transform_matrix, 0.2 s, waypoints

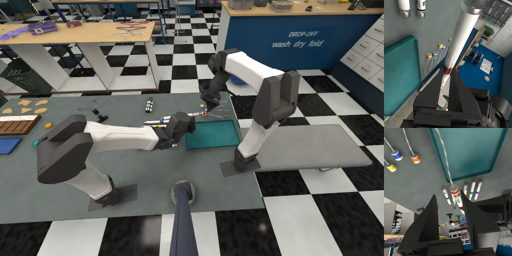R 349 -214 971, 2 47 -88, -99 16 6, 45. L 341 -63 940, 77 -50 -40, 46 -2 89, 15. Camera -90 -17 1454, 56 -13 -82, -23 -97 0
right matrix: -0.168 -0.986 0.022 0.349 -0.869 0.159 0.469 -0.214 -0.466 0.060 -0.883 0.971; gripper: 0.045
left matrix: 0.455 0.456 0.765 0.341 0.865 -0.020 -0.502 -0.063 -0.213 0.890 -0.403 0.940; gripper: 0.015

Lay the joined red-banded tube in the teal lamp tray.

right matrix: -0.261 -0.961 0.088 0.361 -0.843 0.271 0.464 -0.248 -0.470 0.047 -0.881 0.991
left matrix: 0.455 0.456 0.765 0.336 0.865 -0.021 -0.502 -0.082 -0.213 0.890 -0.403 0.950; gripper: 0.005
